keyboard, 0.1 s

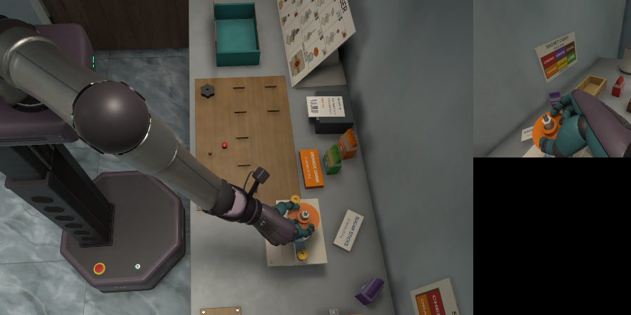R 169 933 296, 65 64 41, 54 -1 -84, 26, tips 15 18 124, 15 76 125, 6 44 74, -10 40 66, -22 39 60. Base. Camera 1163, 1 90 44, 100 -1 0

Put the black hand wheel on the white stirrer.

> a10 r5 w2 q1 x1
